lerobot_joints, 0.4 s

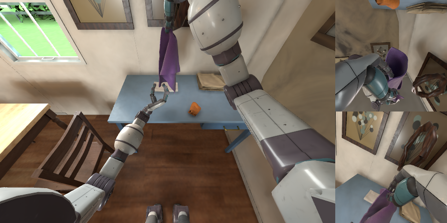R joints 76 13 -34 100 30 -106 43, 749 -3 1391, 18 14 -97, 98 1 18, 2, tips 26 50 152, 29 74 155, 6 71 154. L joints 21 13 -21 82 -18 55 -81, 703 54 1087, 53 -4 85, 7 100 0, 39, tips 21 -28 153, 30 -87 155, 6 -87 155. Torso joints 568. Base. Head 0 50. Camera 104 0 1544, 64 0 -77, 0 -100 0
{"right_j1.pos": 76.5, "right_j2.pos": 13.4, "right_j3.pos": -33.6, "right_j4.pos": 100.1, "right_j5.pos": 29.8, "right_j6.pos": -106.2, "right_j7.pos": 43.5, "right_grip.pos": 2, "right_thumb_x.pos": 25.5, "right_thumb_y.pos": 49.8, "right_thumb_z.pos": 151.7, "right_index_x.pos": 29.3, "right_index_y.pos": 74.4, "right_index_z.pos": 154.9, "right_middle_x.pos": 5.9, "right_middle_y.pos": 70.9, "right_middle_z.pos": 153.5, "left_j1.pos": 21.3, "left_j2.pos": 13.4, "left_j3.pos": -21.3, "left_j4.pos": 82.3, "left_j5.pos": -18.3, "left_j6.pos": 54.8, "left_j7.pos": -81.4, "left_grip.pos": 33, "left_thumb_x.pos": 21.5, "left_thumb_y.pos": -27.9, "left_thumb_z.pos": 153.4, "left_index_x.pos": 30.0, "left_index_y.pos": -87.0, "left_index_z.pos": 154.8, "left_middle_x.pos": 6.0, "left_middle_y.pos": -86.9, "left_middle_z.pos": 154.9, "t1.pos": 568.4, "forward.pos": 0.0, "left.pos": 0.0, "turn_left.pos": 0.0, "pan.pos": -0.1, "tilt.pos": 50.0}

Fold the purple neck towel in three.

{"right_j1.pos": 76.5, "right_j2.pos": 13.4, "right_j3.pos": -33.6, "right_j4.pos": 100.1, "right_j5.pos": 29.9, "right_j6.pos": -106.2, "right_j7.pos": 43.4, "right_grip.pos": 0, "right_thumb_x.pos": 23.7, "right_thumb_y.pos": 62.4, "right_thumb_z.pos": 147.3, "right_index_x.pos": 29.1, "right_index_y.pos": 60.3, "right_index_z.pos": 149.9, "right_middle_x.pos": 5.7, "right_middle_y.pos": 66.9, "right_middle_z.pos": 152.0, "left_j1.pos": 22.7, "left_j2.pos": 13.3, "left_j3.pos": -21.5, "left_j4.pos": 82.8, "left_j5.pos": -18.5, "left_j6.pos": 53.0, "left_j7.pos": -80.4, "left_grip.pos": 23, "left_thumb_x.pos": 21.5, "left_thumb_y.pos": -34.8, "left_thumb_z.pos": 153.3, "left_index_x.pos": 30.0, "left_index_y.pos": -80.3, "left_index_z.pos": 154.6, "left_middle_x.pos": 6.0, "left_middle_y.pos": -80.8, "left_middle_z.pos": 154.7, "t1.pos": 568.4, "forward.pos": 0.0, "left.pos": 0.1, "turn_left.pos": 0.0, "pan.pos": 0.0, "tilt.pos": 50.0}
